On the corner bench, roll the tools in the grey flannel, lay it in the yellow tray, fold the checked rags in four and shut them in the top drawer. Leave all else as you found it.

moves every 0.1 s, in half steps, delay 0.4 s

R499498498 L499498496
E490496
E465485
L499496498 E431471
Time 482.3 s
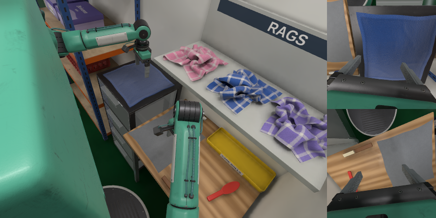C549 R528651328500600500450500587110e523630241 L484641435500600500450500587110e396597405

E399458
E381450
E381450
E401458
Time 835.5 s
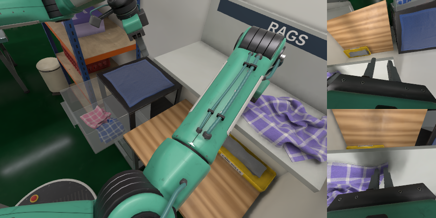C549 R563592340521595523425500566012e497569257 L492577376536593510473500596032e404565421

hold
hold
hold
R496502500
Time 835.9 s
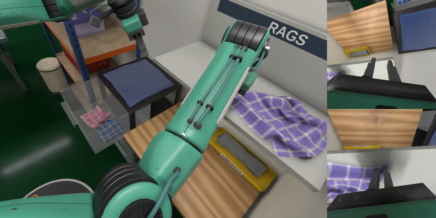C549 R559592345521595523425500566012e496569259 L492577377536593510473500596032e404565421

R491502509
R484502521
R477502533
R473502542
R471502545
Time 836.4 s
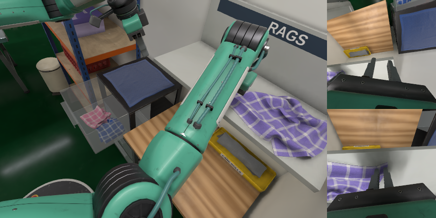C549 R558592345521595523425500566012e496569259 L492577376536593510473500596032e404565421

R470502543
R475502534
R482502524
R490502510
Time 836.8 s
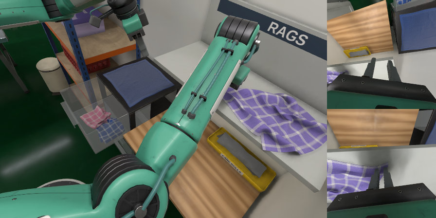C549 R555592351521595523425500566012e494569264 L492577376536593510473500596032e404565421

hold
hold
hold
R495480493500500500503 L514498487500502500500
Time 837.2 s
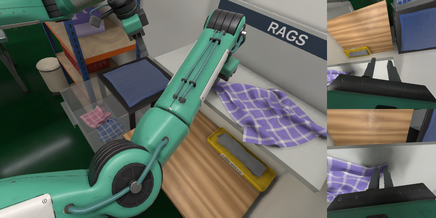C549 R550592358521595523425500566012e491567270 L492577377536593510473500596032e404565421

R495458484500500500509e507474495 L532498474500504500500
R498444462503498499500 L551498462500506500500
R504448438503496499507 L561498456500506500500
R514460421504496497500 L567498452501508498500e553486456
